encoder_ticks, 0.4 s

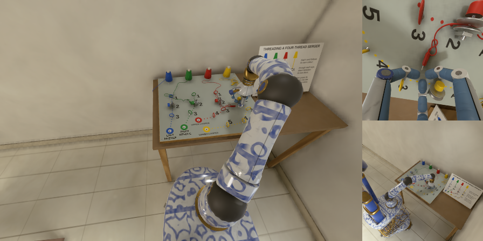R joints 39 41 18 72 -14 68 -5, 551 -271 808, 0 -2 -100, 96 -27 1, 13, tips 0 -15 132, 12 7 133, -13 7 133. Torso joints 348. Base. Head -6 51. Camera 15 142 1366, 62 -7 -78, -11 -99 0
2491,2511,2250,2867,1893,2827,1995,13,0,-15,132,12,7,133,-13,7,133,348,0,0,2048,1974,2633

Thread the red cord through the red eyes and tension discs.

2498,2531,2227,2827,1959,2858,2119,13,0,-15,132,12,7,132,-13,7,132,348,0,0,2048,1975,2633
